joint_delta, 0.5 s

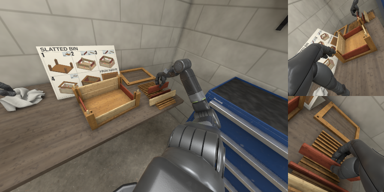R joints -17 59 65 103 65 -89 1, 330 -634 93, 0 0 -100, 94 -34 0, 4, tips 15 38 124, 24 57 125, 6 57 125, -10 41 57, -22 41 52. L joints 88 21 -45 69 105 -82 -44, 578 21 213, 1 -35 -94, -2 94 -35, 96, tips 15 12 123, 21 -106 124, 4 -106 125, -13 -107 122, -28 -104 102. Torso joints 185. Base. Head -54 36. Camera 124 -74 475, 37 -66 -65, -80 -58 13

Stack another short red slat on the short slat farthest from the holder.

R545624525488591405541496t503522491i498489496m500490495r500501499l500500499 B500500500 E501500
